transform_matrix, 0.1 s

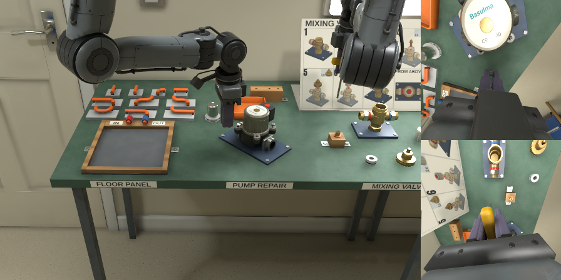R 320 -280 198, 0 0 -100, -99 -17 0, 21. L 198 51 105, 0 0 -100, -98 -20 0, 8. Base. Camera -767 89 701, 83 1 -56, 1 -100 0
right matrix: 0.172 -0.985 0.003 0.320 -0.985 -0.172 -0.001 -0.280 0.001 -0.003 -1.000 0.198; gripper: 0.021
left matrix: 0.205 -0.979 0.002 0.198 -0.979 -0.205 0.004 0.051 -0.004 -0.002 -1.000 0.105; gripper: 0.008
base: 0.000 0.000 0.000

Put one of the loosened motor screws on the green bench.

right matrix: 0.172 -0.985 0.004 0.320 -0.985 -0.172 -0.002 -0.280 0.002 -0.003 -1.000 0.198; gripper: 0.015
left matrix: 0.205 -0.979 0.001 0.184 -0.979 -0.205 0.003 0.061 -0.003 -0.001 -1.000 0.080; gripper: 0.000
